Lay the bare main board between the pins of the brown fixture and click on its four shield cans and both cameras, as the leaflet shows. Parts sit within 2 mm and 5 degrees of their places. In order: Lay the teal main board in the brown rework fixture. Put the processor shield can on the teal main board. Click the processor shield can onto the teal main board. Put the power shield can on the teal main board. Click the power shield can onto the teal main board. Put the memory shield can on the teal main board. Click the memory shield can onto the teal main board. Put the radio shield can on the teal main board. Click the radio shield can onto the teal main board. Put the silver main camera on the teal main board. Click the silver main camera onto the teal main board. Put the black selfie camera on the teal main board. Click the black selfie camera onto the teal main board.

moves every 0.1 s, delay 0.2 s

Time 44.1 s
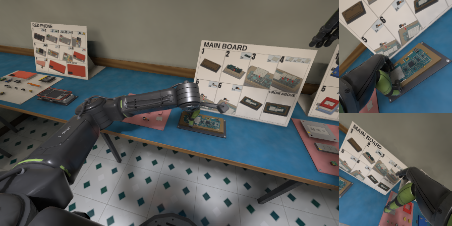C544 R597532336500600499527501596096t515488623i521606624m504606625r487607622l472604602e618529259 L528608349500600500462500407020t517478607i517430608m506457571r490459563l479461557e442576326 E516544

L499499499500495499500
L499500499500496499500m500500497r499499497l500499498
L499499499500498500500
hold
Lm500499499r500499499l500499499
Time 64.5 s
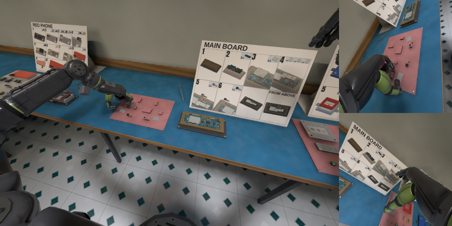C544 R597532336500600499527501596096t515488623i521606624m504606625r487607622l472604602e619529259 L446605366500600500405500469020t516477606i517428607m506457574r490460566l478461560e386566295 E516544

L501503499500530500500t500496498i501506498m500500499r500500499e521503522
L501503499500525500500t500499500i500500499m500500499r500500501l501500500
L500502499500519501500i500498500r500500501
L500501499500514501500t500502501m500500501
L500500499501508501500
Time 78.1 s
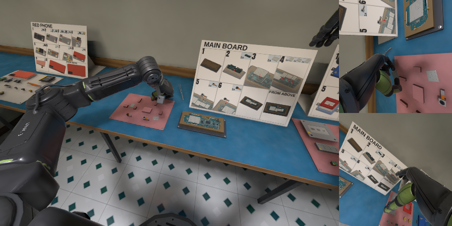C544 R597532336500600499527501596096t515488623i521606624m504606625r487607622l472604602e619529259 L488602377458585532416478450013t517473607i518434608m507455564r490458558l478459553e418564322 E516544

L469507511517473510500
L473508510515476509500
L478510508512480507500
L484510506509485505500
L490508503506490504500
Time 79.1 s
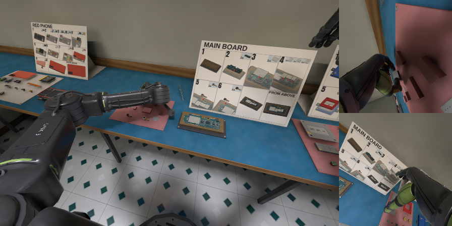C544 R597532335500600499527501596096t515488623i521606624m504606625r487607622l472604602e619529259 L465609385421558521471496404013t517473607i518434608m507455564r490458558l478459553e425570323 E516544

hold
hold
L500498499
hold
L500499499
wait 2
L498500500
L496501500
L495502500
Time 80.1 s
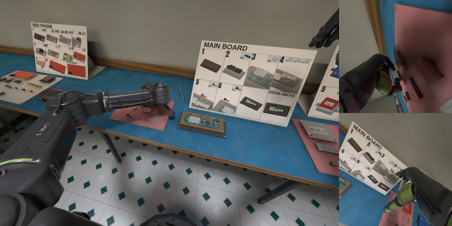C544 R597532335500600499527501596096t515488623i521606624m504606625r487607622l472604602e619529259 L465609385421558521471496404013t517473607i518434608m507455564r490458558l478459553e426570323 E516544

L497502500
L499501500
L499501500
hold
L499500499
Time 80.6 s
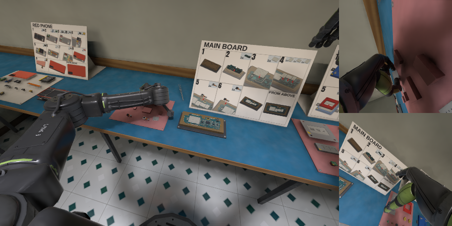C544 R597532335500600499527501596096t515488623i521606624m504606625r487607622l472604602e619529259 L464610386421558521471496404013t517473607i518434608m507455564r490458558l478459553e425570323 E516544

hold
hold
Lt500498499i500503499
Lt501500500i500501500
Lt500502500i500498500
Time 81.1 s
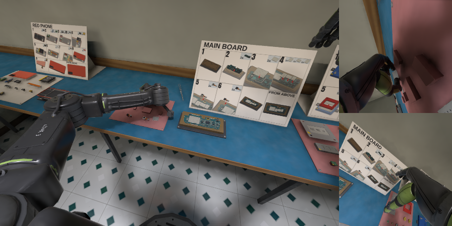C544 R597532336500600499527501596096t515488623i521606624m504606625r487607622l472604602e619529259 L464610386421558521471496404013t517473607i518434608m507455564r490458558l478459553e425571323 E516544

Lt500505501i500495500
Lt499508501i499492500m500501502r500500502l500500502
Lt499507501i499493500m500501505r500500503l500501504
Lt499505500m500501507r500500504
Lt500501499i500499500m500500506r500500503l501501504
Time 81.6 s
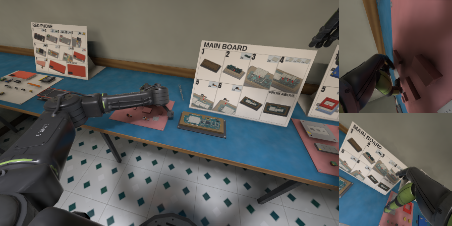C544 R597532336500600499527501596096t515488623i521606624m504606625r487607622l472604602e619529259 L464610386421558521471496404022t517479607i517427608m507456566r490458559l478459554e425571323 E516544

L500498499m500500504l501501503
L501497499m500500503r500500502l500500502
L501495499t500499500r500500502l500500501
L502493499
L501492499500500497500r500501501
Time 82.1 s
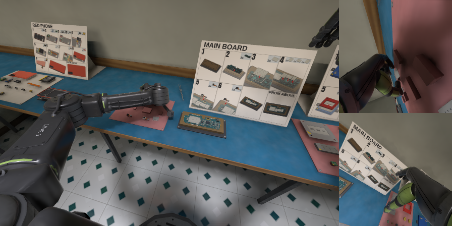C544 R597532335500600499527501596096t515488623i521606624m504606625r487607622l472604602e619529259 L464610386421558521471496404025t517481607i517425608m507457574r490458563l478461559e425571323 E516544

L500492499499500493500r500501501
L497491499498499488500e488494497
L495490498496499484500r500501501e481493494
L492489496495499479500e474494490
L489491494494499473500
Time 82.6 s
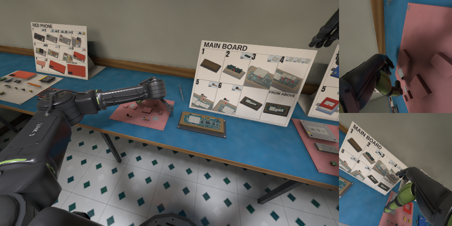C544 R597532335500600499527501596096t515488623i521606624m504606625r487607622l472604602e619529259 L464606385430568519472497404025t517481607i517425608m507457574r490459565l478461559e422569322 E516544

L487493493493499471500
L485496492493499470500
L486499493493499472500
L489501494494499476500
L492503496496499481500
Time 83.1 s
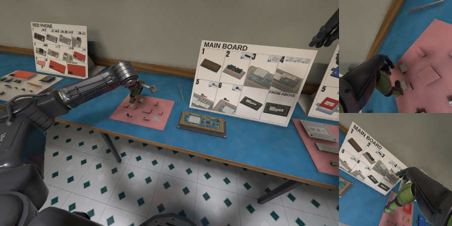C544 R597532336500600499527501596096t515488623i521606624m504606625r487607622l472604602e619529259 L460604382473596507472500404024t517480607i517425608m507457574r490460566l478461559e404567313 E516544

L495503498497499487500
L497502499498499492500
L499500499499500496500
L500499499
hold
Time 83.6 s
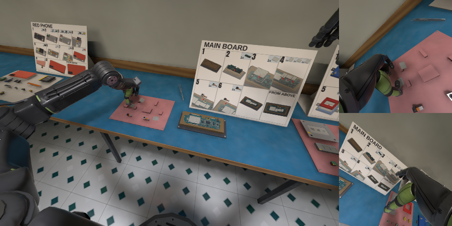C544 R597532336500600499527501596096t515488623i521606624m504606625r487607622l472604602e619529259 L458606380500600500474500403024t517480607i517425608m507457574r490460566l478461559e395568305 E516544

hold
L502499500501500502500t500499500i500501500
L505499500501500504500t500497499i500504499m500500499
L508499501502500507500t500497500i500503500m499500500
L510499502503500509500t500496499i501505499m500500499r500500499
L512500503503500511500t500499500i500500501m500500501r500500501
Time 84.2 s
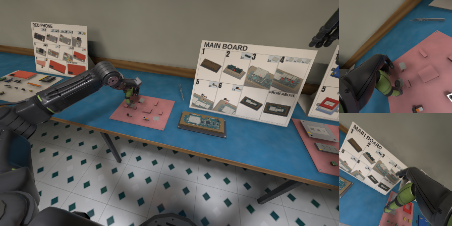C544 R597532336500600499527501596096t515488623i521606624m504606625r487607622l472604602e619529259 L459606380497600501474500404023t517479606i517427608m507457574r490460566l478461559e396569306 E516544

L515500503503501513500i500499500r500500501
L515501504504501515500
L514503504504500515500t500501500
L511503504504500512500
L508504503503500510500
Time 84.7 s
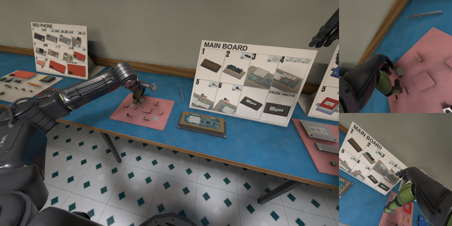C544 R597532336500600499527501596096t515488623i521606624m504606625r487607622l472604602e619529259 L465607383475597507473500404019t517477606i517429608m506457575r490460566l478461559e406570314 E516544

L504504501502500508500e510498506
L501504500502500505500
L498505500501500502500
L497506500
L496505500
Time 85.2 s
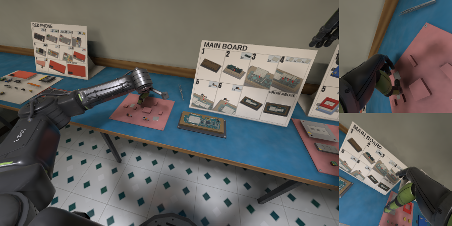C544 R597532335500600499527501596096t515488623i521606624m504606625r487607622l472604602e619529259 L467609385459590512473501404020t516478606i517428607m506457575r490460566l478461559e413570318 E516544

L497503500
L499501499
hold
hold
hold
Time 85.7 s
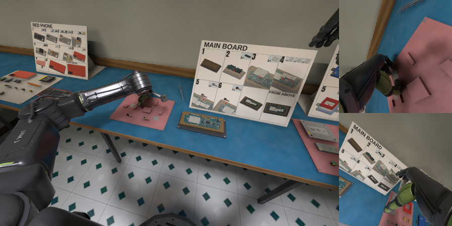C544 R597532335500600499527501596096t515488623i521606624m504606625r487607622l472604602e619529259 L466612385458590512473500404020t516478606i517428607m506457575r490460566l478461559e412571318 E516544

Lt501495500i501505500
L500499500
Li500505500
Li500504500
Lt500499500i500504500
Lt499501500i500501500m500500499r500500499
Lt500499499i501503499m500500497r500500497l500500498
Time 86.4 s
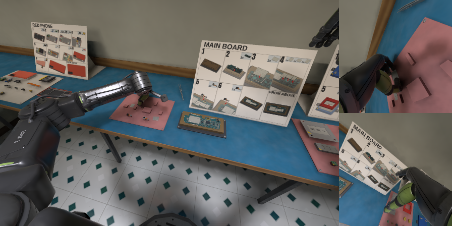C544 R597532336500600499527501596096t515488623i521606624m504606625r487607622l472604602e619529259 L466612385459590512473500404013t517473606i517434607m506457575r490460566l478461559e412571318 E516544

Ll501500497
Lt501496499i501504499m500500497r500500497
Lt500496499m500500497r500500497l501499498
L500497497500500501500m500500497r500500497l500500498
L499494494501500503500i500505498m500500497r500500497l500500498
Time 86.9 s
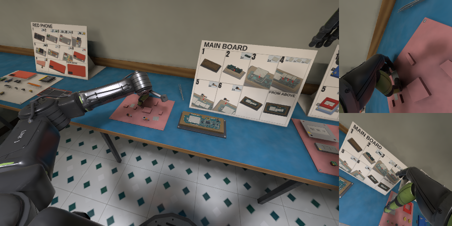C544 R597532336500600499527501596096t515488623i521606624m504606625r487607622l472604602e619529259 L466612385459590512473500404013t518473606i518435608m506457571r490460563l479461557e412571318 E516544

L498491489501500504500
L496491482501499505500m500500497r500499498l500499498
L494494477502499506500
L493497476502499507500
L494501480501499506500m500499499r500499499l500499499
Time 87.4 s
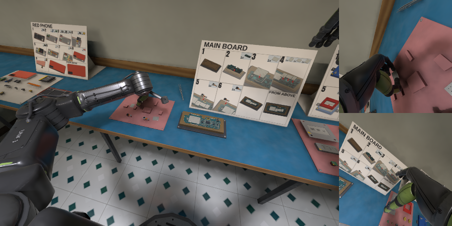C544 R597532335500600499527501596096t515488623i521606624m504606625r487607622l472604602e619529259 L465609380453588513473500404012t518473607i517435608m506457567r490460559l479460554e411570317 E516544

L497504485501500505500
L498504491
L499502496500499501500
hold
hold
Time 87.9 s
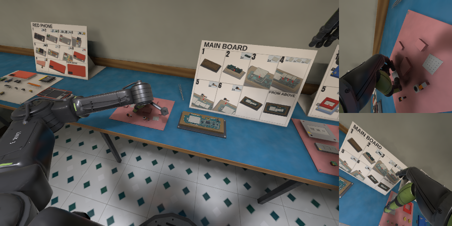C544 R597532336500600499527501596096t515488623i521606624m504606625r487607622l472604602e619529259 L463610371445582516473501404011t518472607i518436607m506456565r490458558l478459552e409571316 E516544

Lt500496499i501505499r499499499
hold
hold
L499500499
L498502500
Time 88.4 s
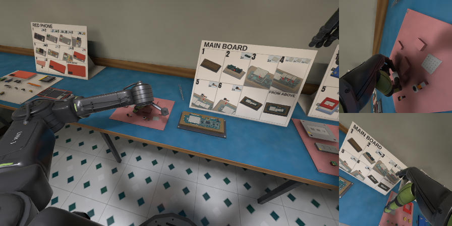C544 R597532336500600499527501596096t515488623i521606624m504606625r487607622l472604602e619529259 L462610371445582515474500403010t518471607i518438608m506456565r490458557l478459552e409571316 E516544

L498503500t500496499i500504499
L498502500
hold
Lt500497499i500504499
hold
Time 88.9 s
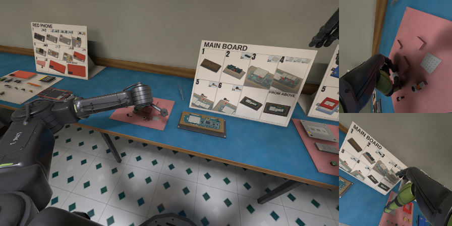C544 R597532336500600499527501596096t515488623i521606624m504606625r487607622l472604602e619529259 L462611371445582515474500403006t518469606i518440607m506456565r490458557l478459552e409571316 E516544

hold
Lt501497499i501504499
hold
Lt500497499
Lt500501500i500499499m500500502r500500502l501500502
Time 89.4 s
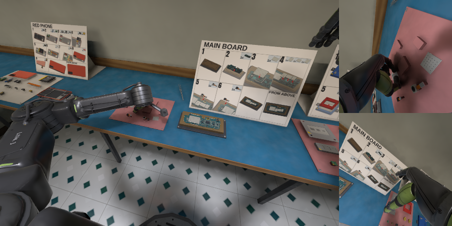C544 R597532336500600499527501596096t515488623i521606624m504606625r487607622l472604602e619529259 L462611371445582515474500403004t518467606i518441608m506456565r490458557l478459552e409571316 E516544

Lt499507501i499491500m500500506l501501504
Lt499511500i498486500m500500506r500501504l501502506
Lt499512501i498488500m500500506r500501503
Lt499510501m500501504l500501503
Lt499507501r500500502l500500502
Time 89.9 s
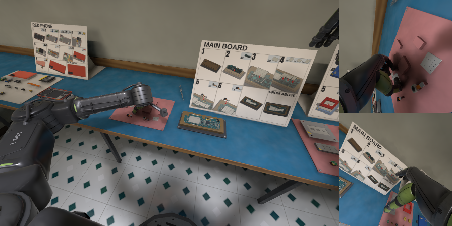C544 R597532336500600499527501596096t515488623i521606624m504606625r487607622l472604602e619529259 L462611371445582515474500403016t517475606i517430608m506456571r490458561l479460557e409571316 E516544

Lm500500501r500500502
Lr500500502
Lt501502500r500500502
L500499499
L502496498t502501500r500501501
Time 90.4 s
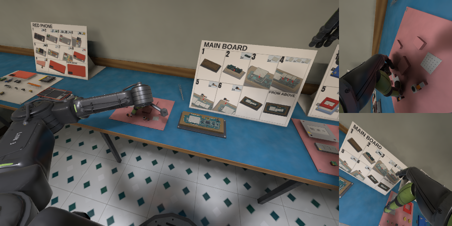C544 R597532336500600499527501596096t515488623i521606624m504606625r487607622l472604602e619529259 L462611371445582515474500403025t516482606i517427607m506456574r490459564l479461559e409571316 E516544

L503494498
L502493499499501496500t501500500r500501501
L500494500498500491500t500499500
L497494500496500485500e484494491
L496492500495500481500t500498500
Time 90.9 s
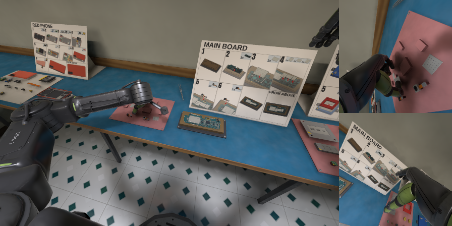C544 R597532336500600499527501596096t515488623i521606624m504606625r487607622l472604602e619529259 L463609371449585514474500404026t518482606i517427607m506456574r490460566l479461560e409571316 E516544

L494490500494500475500
L492491500493500471500
L490491501492500470500t499499499
L490491501492501469500
L489493501492500469500t499499500
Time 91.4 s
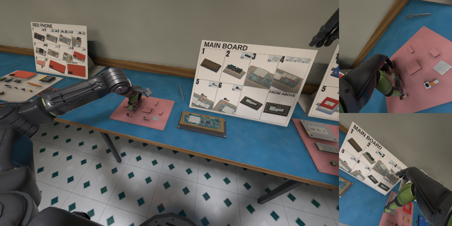C544 R597532336500600499527501596096t515488623i521606624m504606625r487607622l472604602e619529259 L462606371489599503474500403024t518480606i517427607m506456574r490460566l479461560e397568307 E516544

L488494501492500470500
L489496501493500473500t499500500
L491497501495500478500
L493498501496500484500
L495498501497499488500
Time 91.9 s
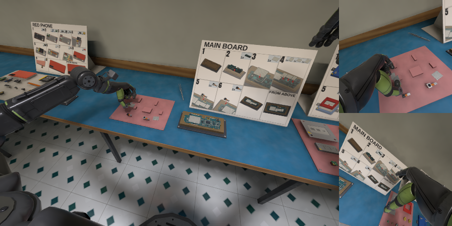C544 R597532336500600499527501596096t515488623i521606624m504606625r487607622l472604602e619529259 L458603371542590488473500404023t516479606i517427607m506456574r490460566l479461560e385567294 E516544

L498499499499500493500
Lt500501501
L500499499500500500500
L501499499
hold
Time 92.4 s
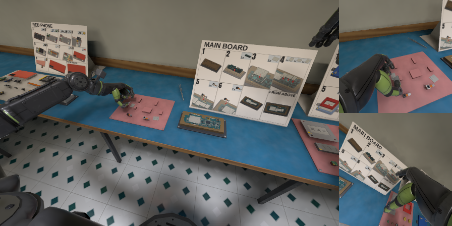C544 R597532336500600499527501596096t515488623i521606624m504606625r487607622l472604602e619529259 L457602372555582485473501404023t516480606i517427607m506456574r490460566l479461560e383567291 E516544

Lt501500500
hold
hold
hold
L503499502500500502500
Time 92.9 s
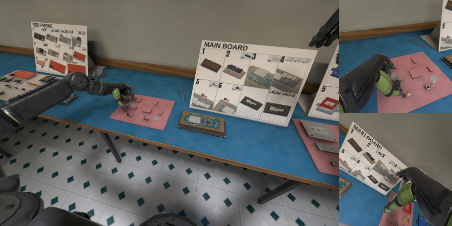C544 R597532336500600499527501596096t515488623i521606624m504606625r487607622l472604602e619529259 L457602372555582485474500404023t517480607i517427607m506456574r490460566l479461560e383567291 E516544

L505498505501500505500
L509498509502500507500
L512499512503500509500t501500499e513501518
L515499516503500512500
L516499519504500515500
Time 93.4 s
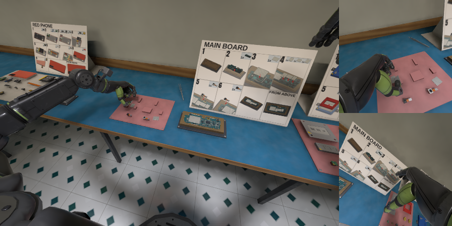C544 R597532336500600499527501596096t515488623i521606624m504606625r487607622l472604602e619529259 L460603375548587486473500404023t517480607i517427607m506456574r490460566l479461560e386568294 E516544

L517500519504500515500
L518501519505499515500
L518502520505499516500
L517502519504500515500
L515503516504500513500t500500501
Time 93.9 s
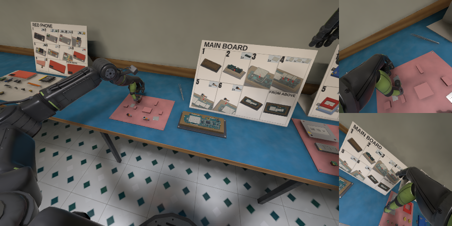C544 R597532336500600499527501596096t515488623i521606624m504606625r487607622l472604602e619529259 L468604386523597494474500403023t518480606i517427607m506456574r490460566l479461560e398569307 E516544

L512503513503500511500
L509502509503500509500
L506502506502500506500
L503501503501500503500
hold
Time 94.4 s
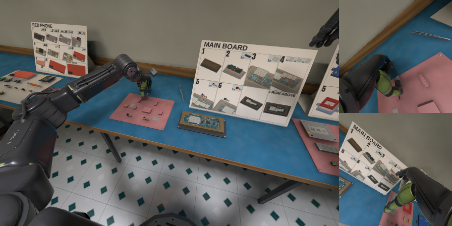C544 R597532335500600499527501596096t515488623i521606624m504606625r487607622l472604602e619529259 L473606394502600499474500404023t518480607i517427607m506456574r490460566l479461560e411569317 E516544

Lt499500500
L500499499
hold
hold
hold
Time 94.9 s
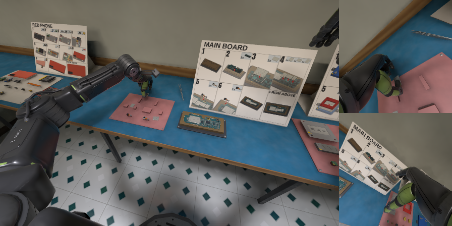C544 R597532335500600499527501596096t515488623i521606624m504606625r487607622l472604602e619529259 L474606395500600500474500404023t517480607i517427607m506456574r490460566l479461560e412569318 E516544

L500497499t497511507i498489509
L500496499t497519516i498479518
Lt499530514i499472514
L500497499t499527504
Lt503518498i501492499
Lt501505499
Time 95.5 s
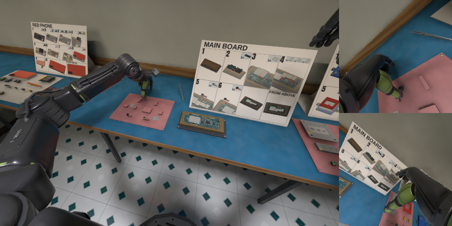C544 R597532335500600499527501596096t515488623i521606624m504606625r487607622l472604602e619529259 L474606395500600500474500404055t515500623i514403625m506456574r490460566l479461560e412568318 E516544

Lt501498501
Lt499496502
hold
hold
hold
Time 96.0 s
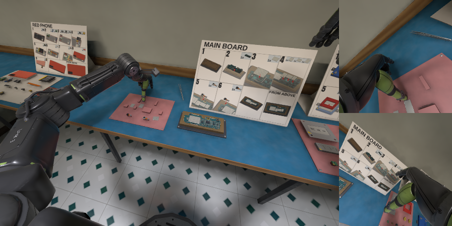C544 R597532335500600499527501596096t515488623i521606624m504606625r487607622l472604602e619529259 L474605395500600500474500404073t516514622i515395624m506456574r490460566l479461560e412568318 E516544

hold
L499498495t500488501i500511501
L497498490
L495499484t500488500i500513498
L493499480t500491495i500513488
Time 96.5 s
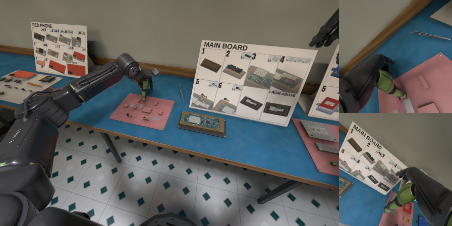C544 R597532335500600499527501596096t515488623i521606624m504606625r487607622l472604602e619529259 L473605394500600500474500404061t515505624i515402625m506456574r490460566l479461560e412568318 E516544

L491499475t500488489i501514483e481497488
L490499472t500488484i501511487e479496486
L491501474500500500500t500489487i501510494
L493503479t501489493i501503499
L495503485t500495499
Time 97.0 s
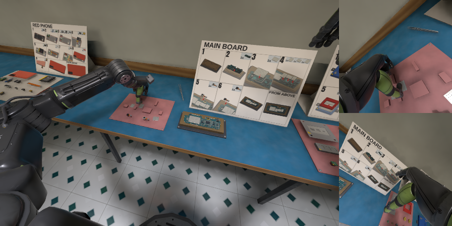C544 R597532335500600499527501596096t515488623i521606624m504606625r487607622l472604602e619529259 L469606381500600500474500403031t516486611i516424608m506456574r490460566l479461560e402568312 E516544

L497504490t500497499i501507498m500500499r500500499l500500499
L498503495t500500499i500503500m499500500r501500500l500501500
L500501498t501498499m500500501r500499500
Lt500497499i500503499m500500499
Lt501491498i502510497m500500497r500500497l501499498
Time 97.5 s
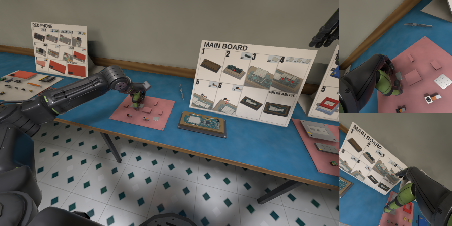C544 R597532336500600499527501596096t515488623i521606624m504606625r487607622l472604602e619529259 L467608376500600500474500403020t516478606i517431607m506456574r490460566l478461559e397568308 E516544

Lt500500501i500499500m500500501r500501500l500499500
Lm500500502
L500500499t500504501l500500501
L500503499500502500500
L500506499500503500500
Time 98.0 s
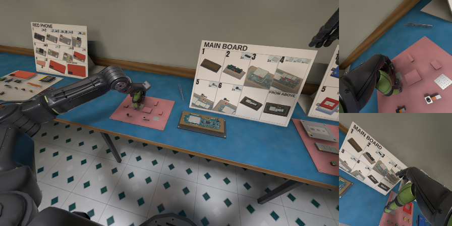C544 R597532336500600499527501596096t515488623i521606624m504606625r487607622l472604602e619529259 L467608376500600500474500403017t517475607i517431607m506456574r490460566l478461559e397568308 E516544

L499508499
L499508499501501500500
L500506499
L500503499
L500501499
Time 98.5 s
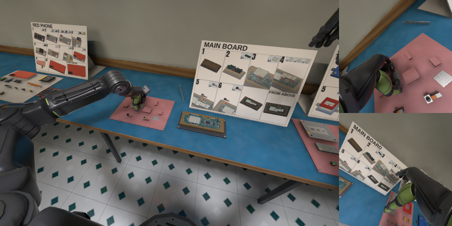C544 R597532336500600499527501596096t515488623i521606624m504606625r487607622l472604602e619529259 L467612375500600500471500404018t517476606i517430607m506456574r490460566l479461559e397569307 E516544

hold
Li500500501
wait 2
Lt500495500i500505500
hold
Li501505500
Lt500502500i500500501
L500499499t500500499i500502499m500500499r500499499l500500499
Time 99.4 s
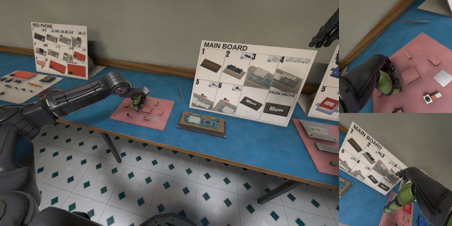C544 R597532336500600499527501596096t515488623i521606624m504606625r487607622l472604602e619529259 L467613376500600501471501404013t517473606i517433607m506456574r490460566l479461559e397570307 E516544

L500497499t500498499i500503499m500500497r500500497l501500497
L500493499i501504499m500500497r500500497
L500490499t501497499m500500497r500500497l501500497
L500489499t501497499i501505499m500500497r500500497
L500490499m500500497r500500497l500500498
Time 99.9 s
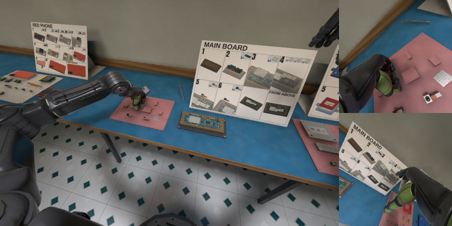C544 R597532336500600499527501596096t515488623i521606624m504606625r487607622l472604602e619529259 L467612375500600500471501404013t517473606i517434608m506456572r490460563l479461557e397569307 E516544

L500492499i500505498m500500497r500500497l500500498
L500495499
Lm500500497r500499498l500499498
L500498500
hold
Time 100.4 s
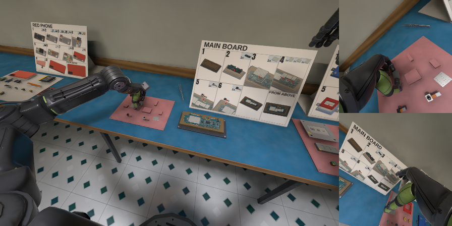C544 R597532336500600499527501596096t515488623i521606624m504606625r487607622l472604602e619529259 L467608375500600500471501404013t518473607i517434608m506456567r490460559l479460554e397568307 E516544

Lt499496498m500499499r499498499l500499499
hold
L500499498500500502500
L499499497501500504500
L498498497502500506500
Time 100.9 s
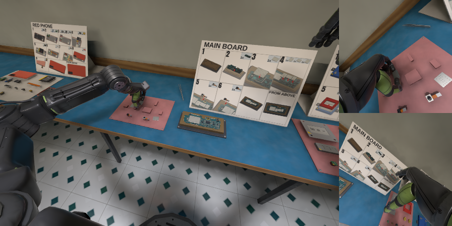C544 R597532336500600499527501596096t515488623i521606624m504606625r487607622l472604602e619529259 L467607376500600500471500404013t518473607i517434608m506455565r490458557l478459552e397568307 E516544

L498499496502500509500
L498500494503501513500
L497501493504501516500
L495501493504500517500
L496501494504500518500e510497509
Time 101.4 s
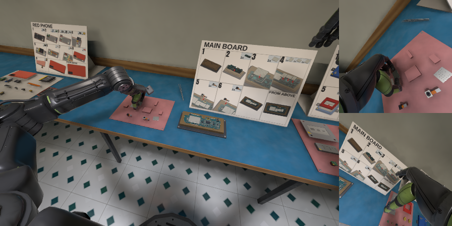C544 R597532336500600499527501596096t515488623i521606624m504606625r487607622l472604602e619529259 L465608374485599504470499405013t517473607i517434608m506455565r490458557l478459552e399568309 E516544

L496502494504500517500e511497509
L498503495504500514500
L498503496503500511500
L499503498502501508500
L500503499501500505500
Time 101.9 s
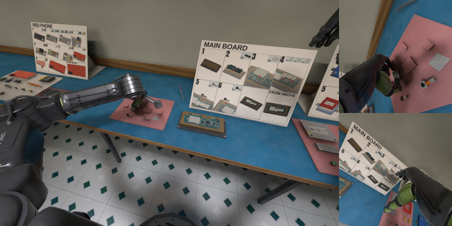C544 R597532336500600499527501596096t515488623i521606624m504606625r487607622l472604602e619529259 L462609371456589512470498404013t517473607i517434608m506455565r490458557l478459552e404567313 E516544

L500503499
L500502499
hold
hold
hold
